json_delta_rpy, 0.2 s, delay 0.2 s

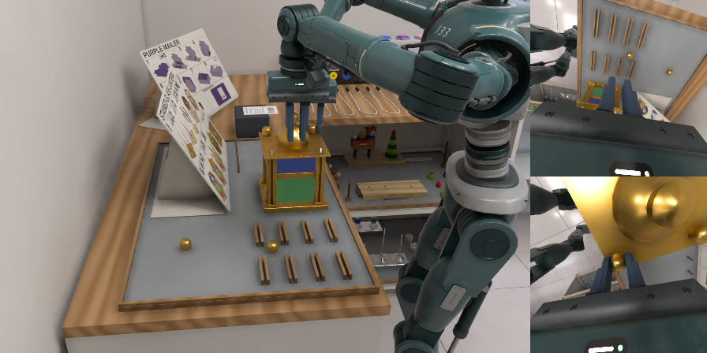R 400 21 178, 0 0 -100, 98 20 0, 23. L 380 326 286, 0 0 -100, 94 34 0, 13. Base. Camera 206 1215 665, 23 -86 -46, -97 -25 -1

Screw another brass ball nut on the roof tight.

{"right": {"rotation": {"roll": 0.0, "pitch": 0.0, "yaw": 22.9}, "grip": 0.30}}
